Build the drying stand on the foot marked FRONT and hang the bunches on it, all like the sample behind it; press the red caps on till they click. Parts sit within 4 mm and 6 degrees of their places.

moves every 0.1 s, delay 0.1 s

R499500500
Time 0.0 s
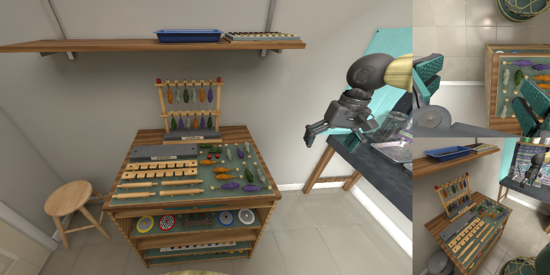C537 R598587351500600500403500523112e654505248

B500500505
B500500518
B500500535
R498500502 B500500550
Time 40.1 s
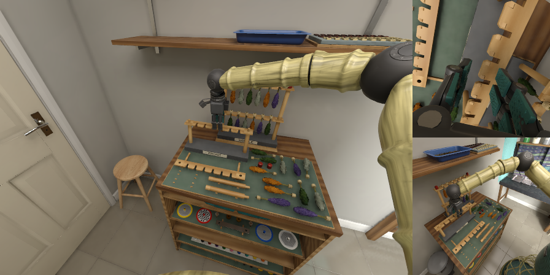C537 R514610419508597522521476595042e595522329

R497520451504499498500
R497522451
R496524451497501501500
R496525452495501502500
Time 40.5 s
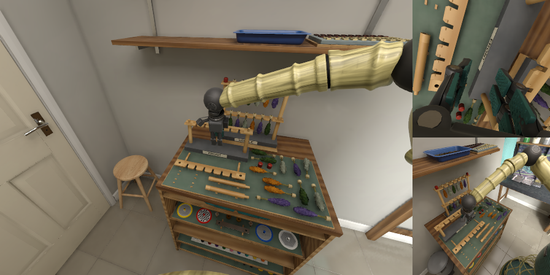C537 R513618400510596526520472594042e599517324

R497527452493502503500
R497529453492502503500
R496529454490503503500
R496529454489503504500
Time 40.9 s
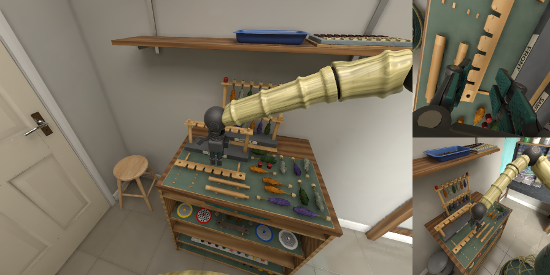C537 R511630380506598517523482595042e603518323

R497526460489503504500
R498522467490503503500
R498515478492502502500
R498509487495501502500
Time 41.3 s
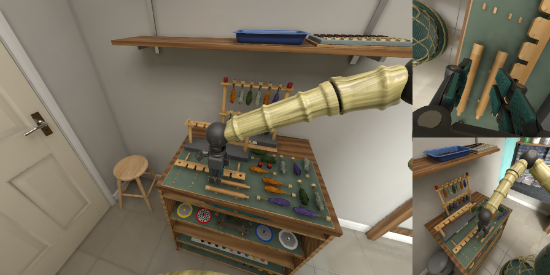C537 R510641363502600503528497596042e607524325

R499504494
hold
R499499500499500500500
hold
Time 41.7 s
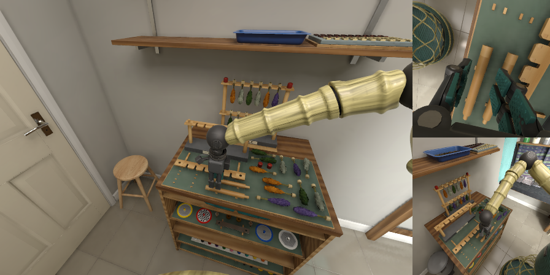C537 R509642361500600500529500596042e608526325

R500500500
hold
R500500500
R499506500
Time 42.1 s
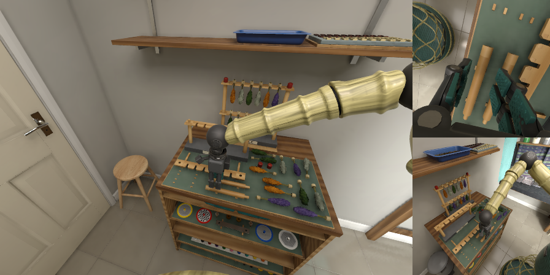C537 R509642361500600499529501596042e608527325

R500516500
R500523500
R500525500
R500521500
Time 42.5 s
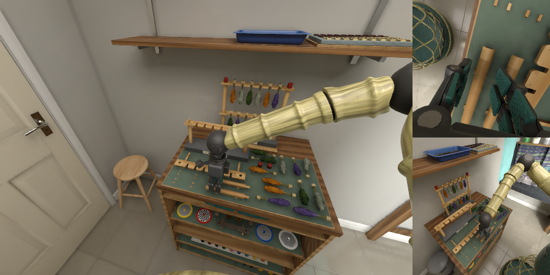C537 R509650361500600499529501596042e607530327

R500516500
R500510500
R499505500
hold
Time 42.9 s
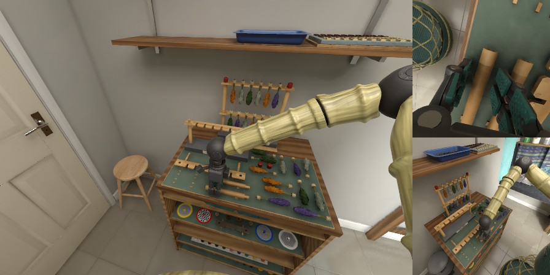C537 R509656361500600499529501596042e606534330

R500500500
R500500500500500500468
hold
hold
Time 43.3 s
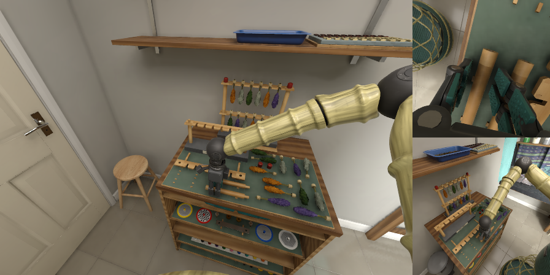C537 R509656361500600499529501596032e605534330

hold
R500498500
R500490500
R500482500501499500500
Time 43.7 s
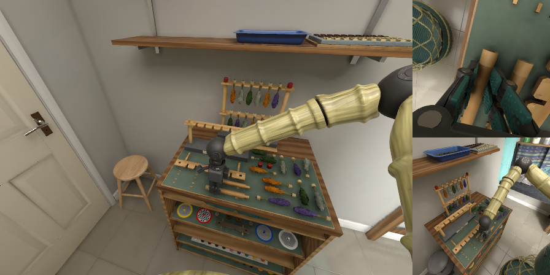C537 R509656361500600499529501596021e606534330

R500480500501495500500
R500482501501490499500
R500485503501486498500
R499486506502483497500
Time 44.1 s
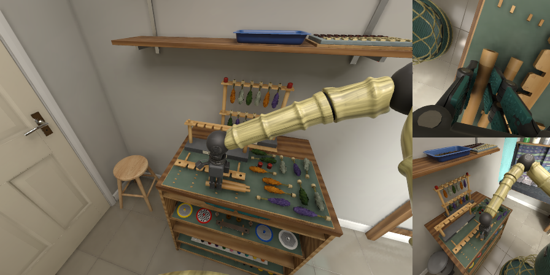C537 R509648361501600501518499598021e607530328

R499486507503482497500
R499486508504482496500
R499486510504483495500
R498485512504483495500
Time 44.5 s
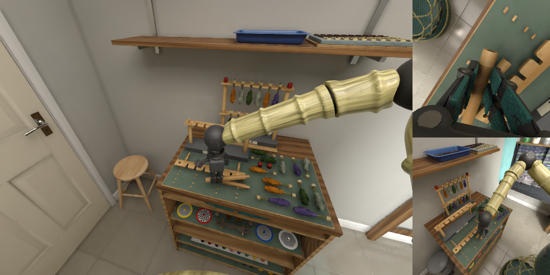C537 R509641365506600507488493599021e605525326

R497484514505483495500
R497483515506483494500
R497483516507483494500
R496482517507484493500
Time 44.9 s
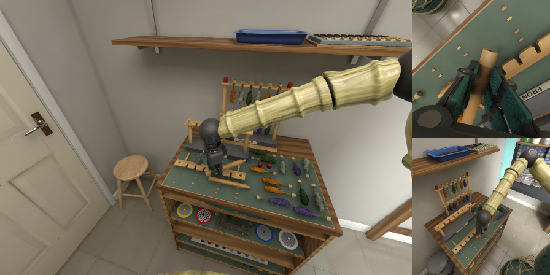C537 R508635371510598516465488593021e602522326

R496482517507484493500
R496482519508484493500
R496482520509485493500
R495482521509486492500
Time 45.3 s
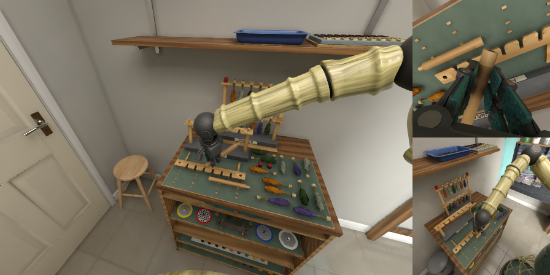C537 R507627379515594530443484580021e598516324

R494481522510486492500
R494481523510486492500
R494482523510486492500
R493482524511487492500
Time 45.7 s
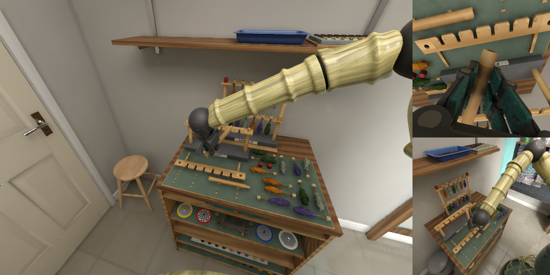C537 R505619389518587546425482564021e592510323

R492482525511487492500
R491482526512487492500
R491482526513488492500
R490483526513489492500
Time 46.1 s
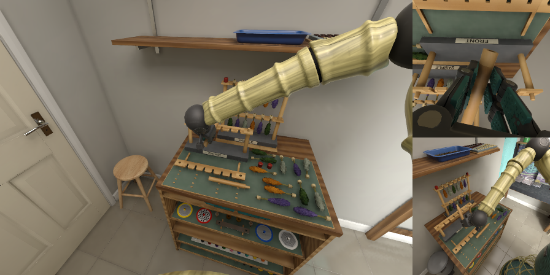C537 R501610402517574565411483542021e584504322

R489484526513489492500
R488484527514489492500
R487485528515490492500e485501504
R487487528515491493500
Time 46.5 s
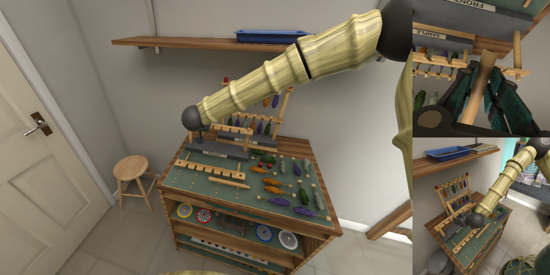C537 R497604412514560579404488526021e578502322

R485489529516492493500
R484489528516492493500
R482492526517493494500
R481494526517495494500
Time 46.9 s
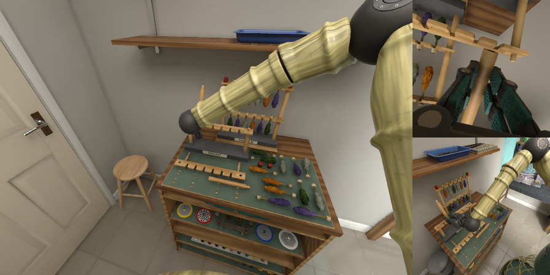C537 R490599425509539592401495512021e570504325

R480499526518496495500e473520517
R478501525518497496500e473524519
R480504520517498497500
R483505514514499499500
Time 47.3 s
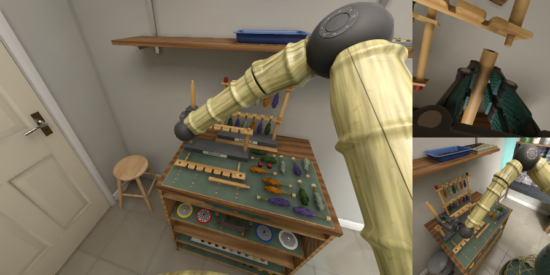C537 R482598436506514599400500506021e559512331

R487505508510500500500
R492503504506500500500
R497502502503500500500
hold
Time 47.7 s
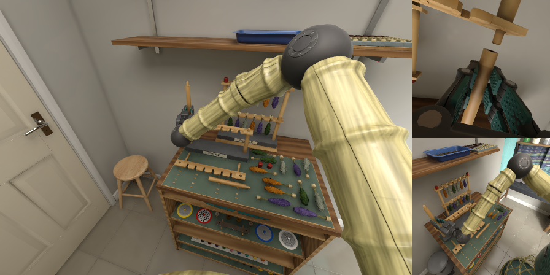C537 R477600439506500600400500506021e550519336

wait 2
R499501499
R498504499
R498508500
R499510500
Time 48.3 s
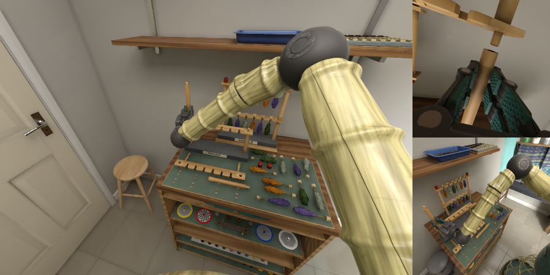C537 R476601439506500600400500506021e549521337

R500511500
R500511500
R500508500
R500505500
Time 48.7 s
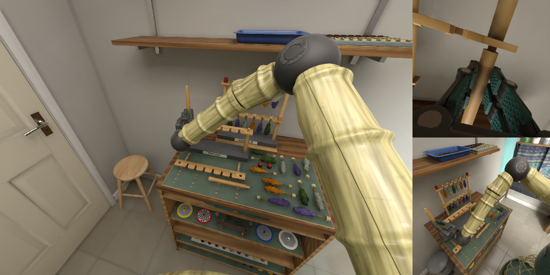C537 R476606439506500600400500506021e548524338

hold
R500501499
hold
R499501500500500500500
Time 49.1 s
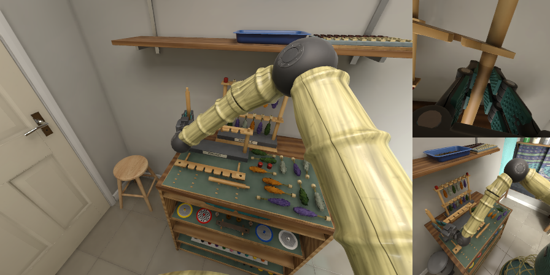C537 R476607439506500600400500506021e548524339

hold
hold
R500500500
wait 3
R500500500500500500517
hold
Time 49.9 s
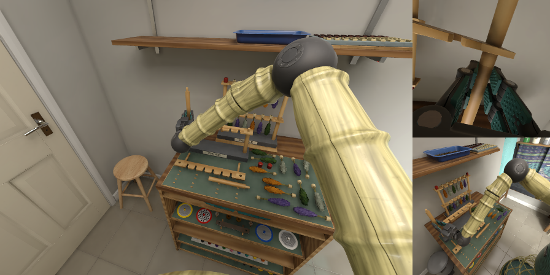C537 R476607440506500600400500506021e548524338

hold
hold
hold
R499500492
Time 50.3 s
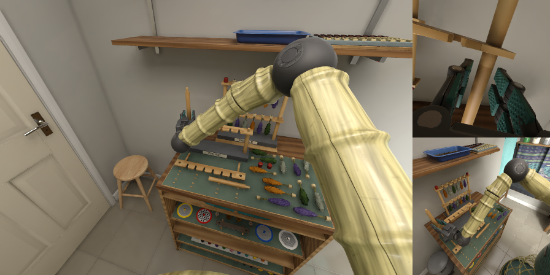C537 R476607440506500600400500506038e548524338

R499500483
R499500474499501501500
R499500469498502502500
R501502474494504505500
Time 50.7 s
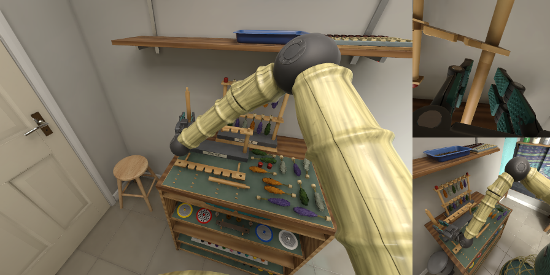C537 R476607433506500600400500506038e548522337

R504503484490507509500
R506504489488508511500
R507505489488509511500
R508506488488510511500e519505502
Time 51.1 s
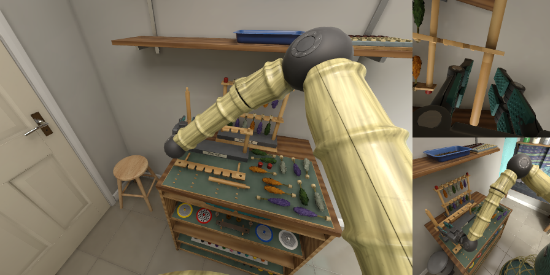C537 R477609424514514598402490515038e553520336

R509507488489510511500e519507503
R510508488489510511500e518507503
R510507487489510511500
R511508486490510511500
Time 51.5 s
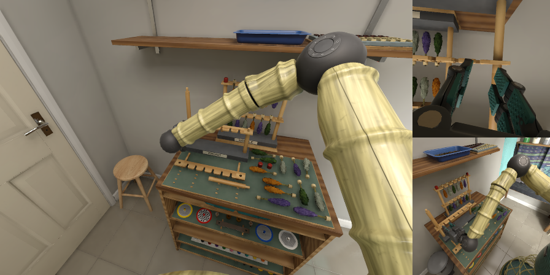C537 R481611419524533591408477532038e560522337

R511509486490510511500
R512510486490511511500
R512509486490511511500
R512510486490512511500
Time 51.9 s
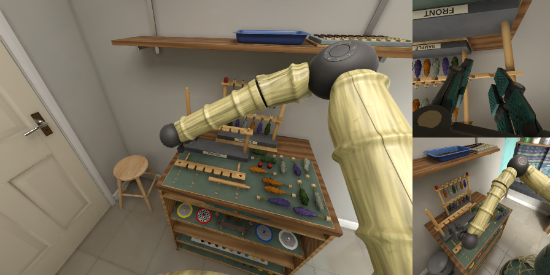C537 R486616412531553579421468552038e570527338

R513510486490512511500
R513510485491512510500
R513511484491512510500
R513511484491512511500e524516501
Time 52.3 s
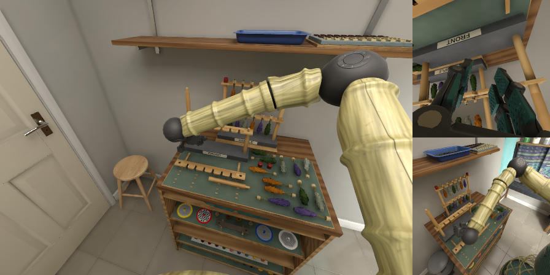C537 R491620406533567566435465568038e577530339

R513511485491512511500e525517501
R514512485491512511500
R513511484491512510500
R512512483491512510500
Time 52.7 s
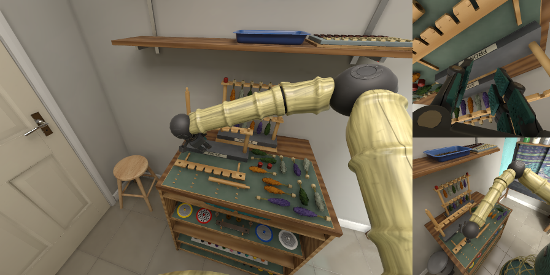C537 R497626398531582549458466584038e589538339

R512512484491513510500
R512512483491513510500
R513512483491513510500
R512512482491513510500
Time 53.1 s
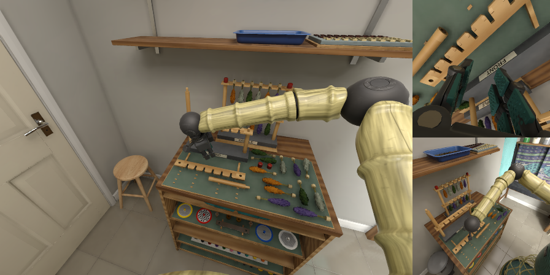C537 R503631391525591532480473594038e599545337

R511512483492513510500
R511512483492513510500
R510513482492513510500
R510512481492513510500e526522492
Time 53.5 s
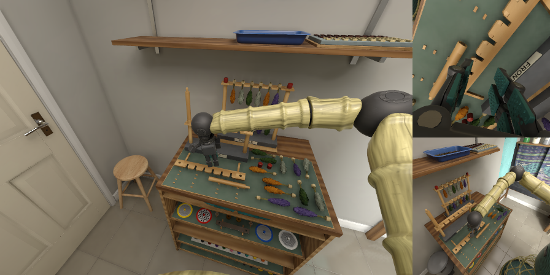C537 R507635384517597518500481598038e607551335

R510513481491513510500
R508511484492512508500
R506509486494510507500
R503506489496508505500
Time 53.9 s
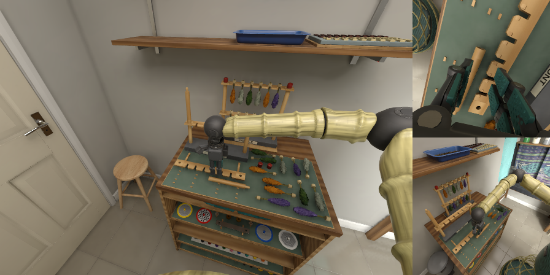C537 R511641376505600505520494598038e618559331

R503504493497505503500
hold
R500501499
hold
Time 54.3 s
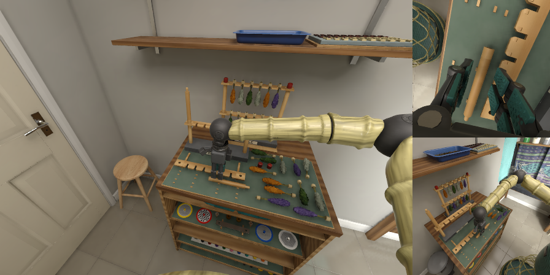C537 R512643373500600500528500596038e622562329

hold
R501510500
R501520500
R501525500
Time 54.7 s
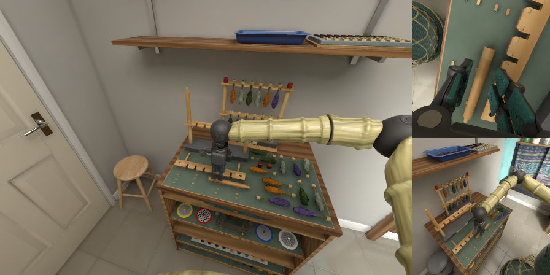C537 R513646373500600500528500596038e622563330

R500524500
R500519500e500515502
R499513500500500500500e499512502
R500508500e499505501
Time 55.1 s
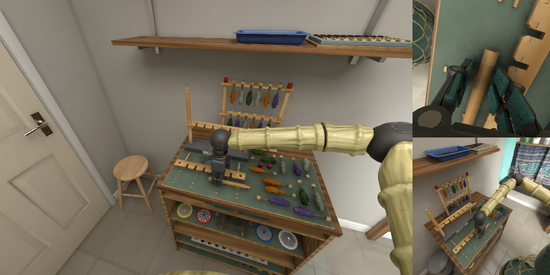C537 R513655373500600500528500596038e622569331

R500504500
hold
hold
R499499500500500500472
hold
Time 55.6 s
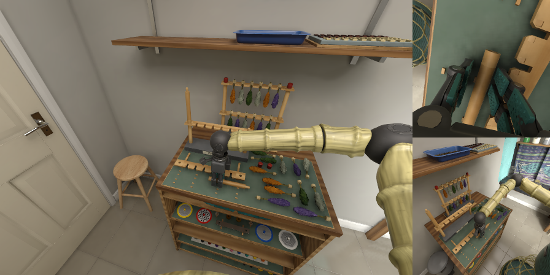C537 R513657373500600500528500596038e621570331

hold
R500500499
hold
hold
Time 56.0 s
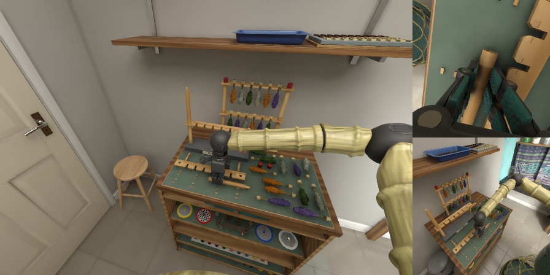C537 R513656373500600500528500596021e621570331

R500500498
R500492498
R500484498
R500478500501498496500
R502478502502494492500
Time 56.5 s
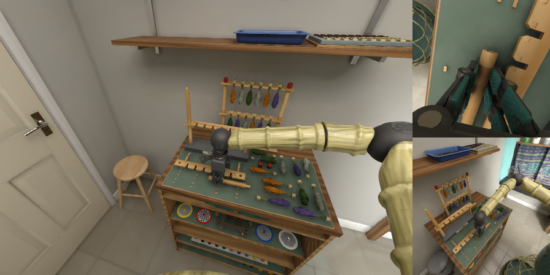C537 R513652373500600500528500596021e621565331

R504477505503492489500
R507477508504491486500
R509476510505490485500e480473505
R511476512505490485500
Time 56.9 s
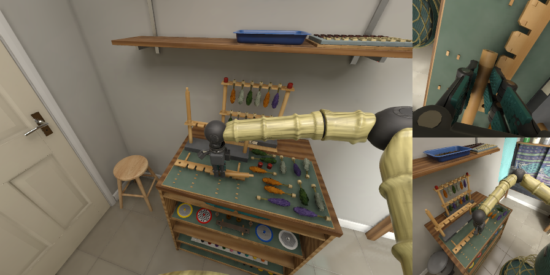C537 R515642375517598506515491598021e614554333

R512475513505490485500
R513475515505490485500
R513474515505490484500
R514474516505491484500
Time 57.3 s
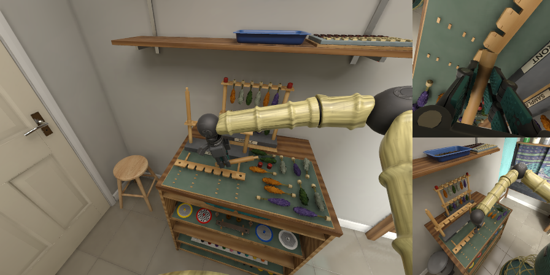C537 R520632381534593516499484599021e609545333

R515475517505491485500
R516476517505491485500
R516475518506491484500e488479496
R515476518506491484500
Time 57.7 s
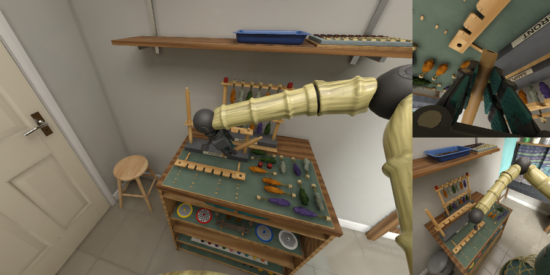C537 R527622388551581528481479596021e603533331

R515477519505491484500
R516478518505492484500
R515480518506492485500
R515482518506491485500
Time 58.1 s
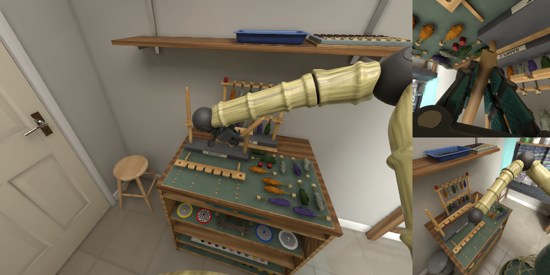C537 R534611396564565541464479591021e598524329

R515483518505491485500
R515483517505492484500
R515486516506492484500
R514488516506492485500
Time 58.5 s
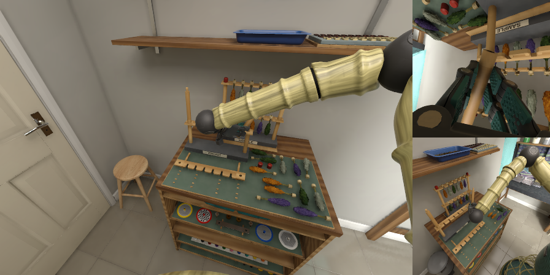C537 R541604404571545554448482584021e593517327

R513491516506492485500e491492499
R513493516506492484500e491494500
R512496515506492484500
R511499513505492485500
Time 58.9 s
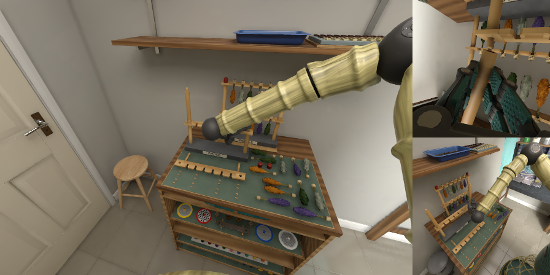C537 R547599411572523566435489575021e589513326

R509501510505493487500
R507503508504494489500
R504503506503496492500
R502502503502498496500
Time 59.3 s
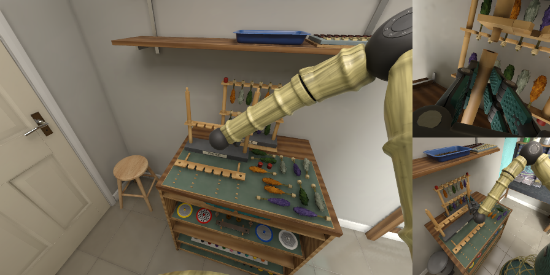C537 R552600416567503574426499567021e583512327

R501501501
hold
hold
hold
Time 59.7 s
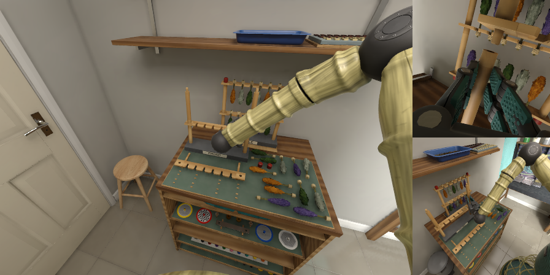C537 R552600417566500575425500566021e582512328

R498502499
R498505499
R498508500
R499510500
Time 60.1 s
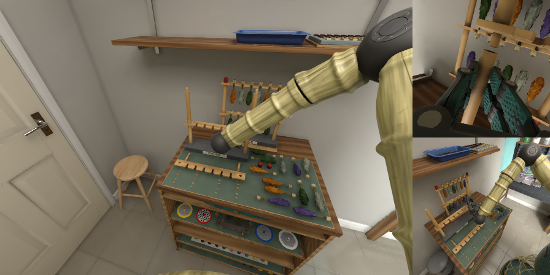C537 R552602417566501575425500566021e582513328

R500511500
R500510500
R500508500
R500505500
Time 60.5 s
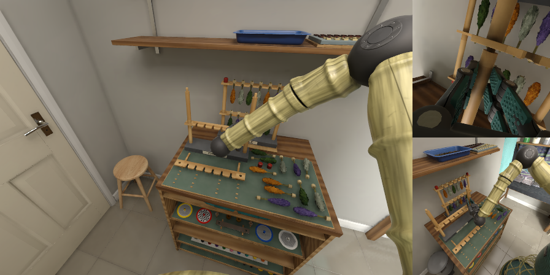C537 R552606417566500575425500566021e581516330

R500503499
hold
hold
R500500500
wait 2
R500500500500500499517
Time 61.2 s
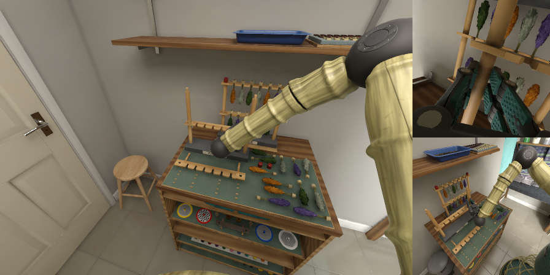C537 R552607417566500575425500566021e581517331

hold
hold
hold
R496500496
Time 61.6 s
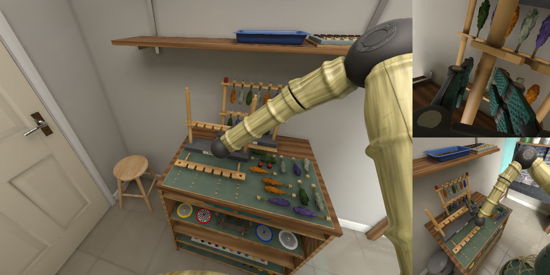C537 R552607417566500575425501566038e580517331

R490500489
R485500483500500501514
R481499478499501503500e484491498
R483500480497503507500e484486495
